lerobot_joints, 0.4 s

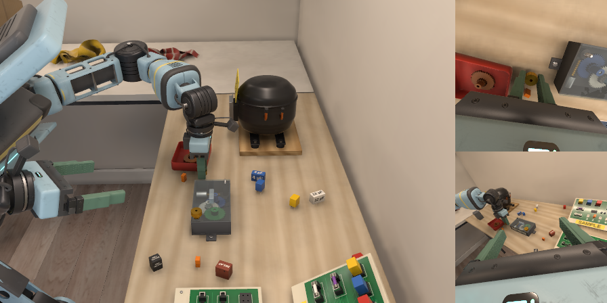R joints 102 55 -38 144 66 -63 -139, 444 -110 280, 66 69 -29, 73 -69 3, 110. L joints 132 53 -102 100 -84 86 51, 529 300 31, 0 0 -100, 9 -100 0, 24. Torso joints 343. Base. Camera 761 -724 742, -13 84 -53, 99 15 -1
{"right_j1.pos": 102.0, "right_j2.pos": 55.1, "right_j3.pos": -38.1, "right_j4.pos": 143.6, "right_j5.pos": 65.7, "right_j6.pos": -62.6, "right_j7.pos": -139.2, "right_grip.pos": 100, "left_j1.pos": 132.0, "left_j2.pos": 53.0, "left_j3.pos": -101.7, "left_j4.pos": 100.0, "left_j5.pos": -84.2, "left_j6.pos": 85.9, "left_j7.pos": 51.4, "left_grip.pos": 22, "t1.pos": 343.2, "forward.pos": 0.0, "left.pos": 0.0, "turn_left.pos": 0.0}

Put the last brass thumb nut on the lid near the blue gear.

{"right_j1.pos": 101.7, "right_j2.pos": 55.2, "right_j3.pos": -38.2, "right_j4.pos": 143.5, "right_j5.pos": 65.6, "right_j6.pos": -62.4, "right_j7.pos": -139.3, "right_grip.pos": 100, "left_j1.pos": 138.6, "left_j2.pos": 48.3, "left_j3.pos": -101.3, "left_j4.pos": 94.1, "left_j5.pos": -78.4, "left_j6.pos": 90.9, "left_j7.pos": 71.9, "left_grip.pos": 18, "t1.pos": 344.0, "forward.pos": 0.1, "left.pos": 0.1, "turn_left.pos": 0.0}
